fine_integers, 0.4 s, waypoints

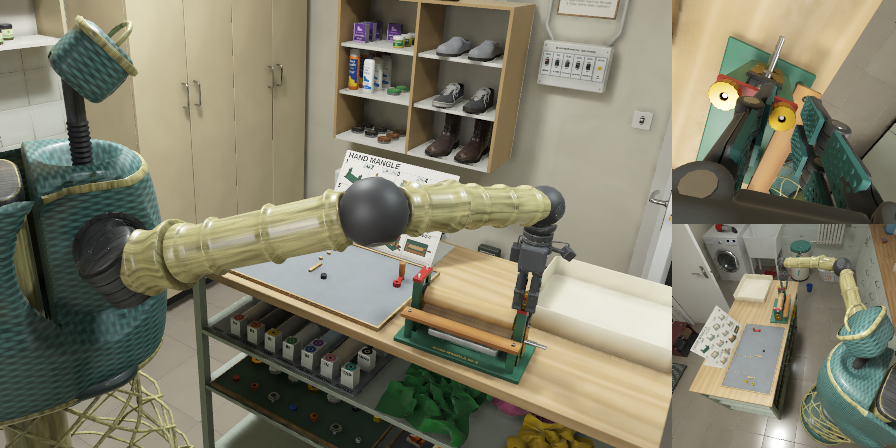R 883 -513 193, -1 -1 -100, -80 -60 1, 27. Base. Camera -106 -1324 908, 46 78 -41, 87 -49 4
88283,-51285,19327,28037,-13957,-18,2695,0,0,0

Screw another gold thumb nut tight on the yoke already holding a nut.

88347,-51158,19297,22297,-22032,17,1379,8,0,4
